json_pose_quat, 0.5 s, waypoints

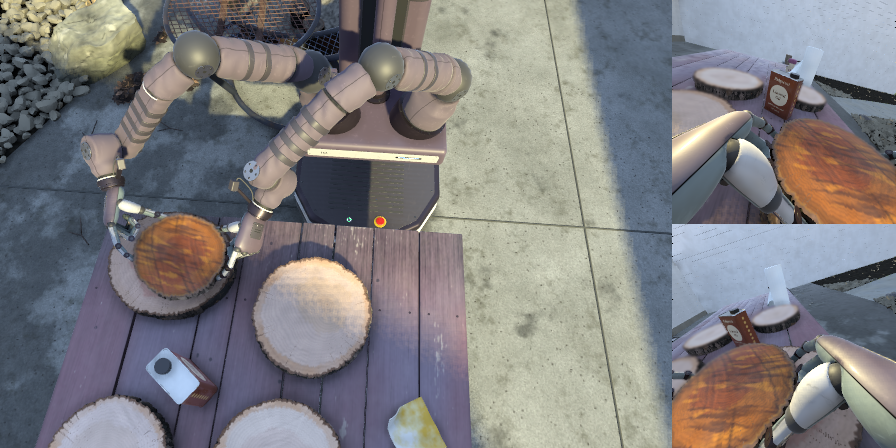R 541 -572 102, 31 71 -63, 92 -39 0, 80, tips 9 -20 138, 9 115 137, 6 36 72, -9 34 64, -23 33 57. L 566 -391 98, 17 -75 -64, -98 -21 -1, 82, tips 6 21 138, 9 -116 138, 7 -36 72, -9 -34 64, -22 -33 57. Camera 955 -52 1151, -42 -3 -91, -8 100 0
{"right": {"position": [0.541, -0.572, 0.102], "rotation": [0.234, -0.754, -0.499, -0.358], "gripper": 0.080, "thumb": [0.009, -0.020, 0.138], "index": [0.009, 0.115, 0.137], "middle": [0.006, 0.036, 0.072], "ring": [-0.009, 0.034, 0.064], "little": [-0.023, 0.033, 0.057]}, "left": {"position": [0.566, -0.391, 0.098], "rotation": [0.262, 0.704, -0.571, 0.333], "gripper": 0.082, "thumb": [0.006, 0.021, 0.138], "index": [0.009, -0.116, 0.138], "middle": [0.007, -0.036, 0.072], "ring": [-0.009, -0.034, 0.064], "little": [-0.022, -0.033, 0.057]}}

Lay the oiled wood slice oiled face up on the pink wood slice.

{"right": {"position": [0.547, -0.607, 0.074], "rotation": [0.237, -0.750, -0.499, -0.363], "gripper": 0.065, "thumb": [0.015, -0.014, 0.141], "index": [0.015, 0.098, 0.141], "little": [-0.023, 0.033, 0.058]}, "left": {"position": [0.570, -0.445, 0.074], "rotation": [0.274, 0.692, -0.579, 0.333], "gripper": 0.067, "thumb": [0.015, 0.014, 0.141], "index": [0.016, -0.100, 0.143], "ring": [-0.009, -0.034, 0.063]}}
